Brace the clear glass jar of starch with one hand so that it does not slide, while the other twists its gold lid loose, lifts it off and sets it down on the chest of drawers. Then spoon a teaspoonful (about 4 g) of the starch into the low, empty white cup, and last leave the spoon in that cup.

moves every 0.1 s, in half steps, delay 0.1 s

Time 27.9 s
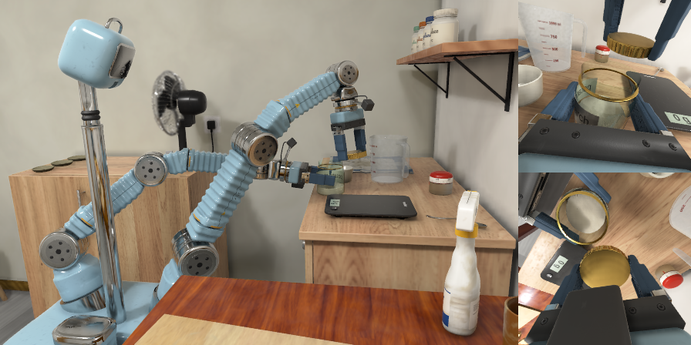C513 R567559537512599492580495560076e495541515 L554575546597514481481500402083e417562547

R547584508513552513500
R535588509513544515500
R522582508512530511500
R514570504508520506500
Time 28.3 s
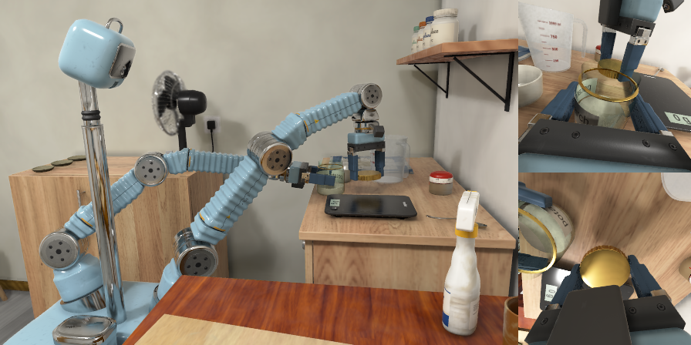C513 R576576538502600498596499530076e504548517 L554575546597514481481500402083e417562547

R504550501
R500534500
R497518499500500500500
R497506499500500500518
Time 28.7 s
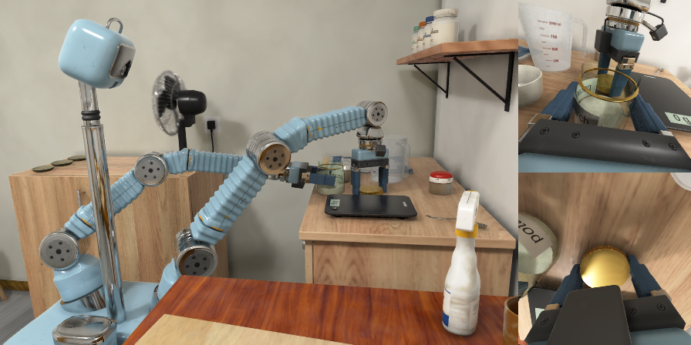C513 R578587538500600500597500524076e503547515 L554575546597514481481500402083e417562547

hold
hold
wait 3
R497492499 L496494499
R497484497 L496492499
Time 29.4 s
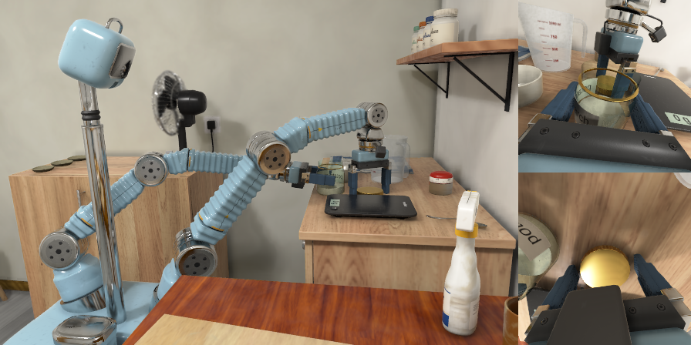C513 R578587538500600500597500524094e503547515 L554575546597514481481500402083e417562547

R500468487497498497500 L496486499502500499500
R506456473491494492494 L497480497506500498500
R518454446485490486500 L497480497511500496500
R528456421477486480481 L497482497517500494500
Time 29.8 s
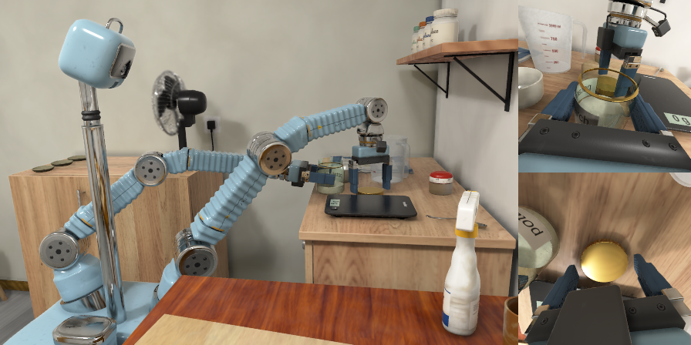C513 R578582536502600497597499525093e504548515 L554573546597514481481501402083e417561546

R539466396469482477500 L497484497523500492500
R547476383462478475482 L497488497527500493500
R554486377458476476500 L497490499530500494500
R557488375454476477483 L497490497530500494500
